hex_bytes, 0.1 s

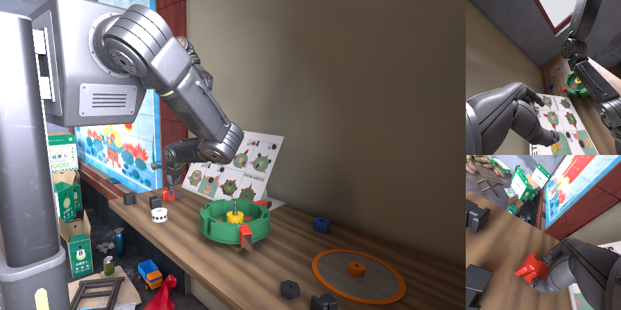R -237 373 1022, 0 100 0, -35 0 94, 14, tips 13 20 105, 12 56 106, 6 37 62, -8 34 56, -18 33 50. L -116 8 1030, 0 100 0, -83 0 56, 33, tips 12 -7 104, 12 -70 105, 5 -36 62, -8 -34 55, -18 -33 50. Base. Camera 407, 0 21 98, 100 -2 0

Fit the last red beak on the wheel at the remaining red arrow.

800800800800800800FFF80C8587E780C7C07E58008017E18017FF7E18018007EE80080080080080080096E800800800800800800800800800800800800800800800800800800
